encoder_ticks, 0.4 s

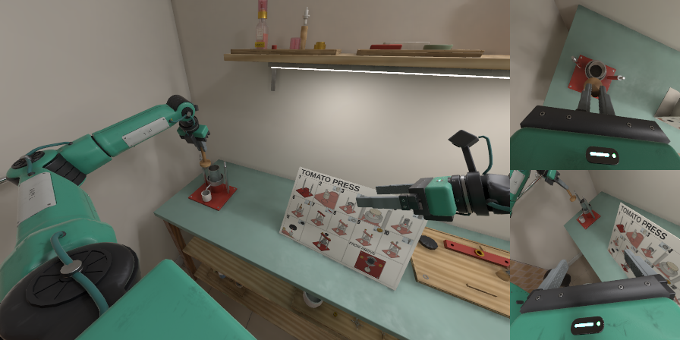R joints 56 24 -30 119 -96 87 12, 510 -16 385, 13 81 -58, 91 -33 -25, 110. L joints 76 86 -62 98 -101 85 31, 550 620 296, 34 13 -93, 34 -94 0, 15. Torso joints 630. Base. Camera 127 52 657, 67 45 -58, 56 -83 0
2690,2320,1708,3404,955,3035,2187,110,2908,3024,1338,3165,902,3012,2405,15,630,0,0,2048

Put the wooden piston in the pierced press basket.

2690,2320,1709,3406,955,3035,2188,110,2874,2969,1319,3094,868,2956,2391,8,630,0,0,2048
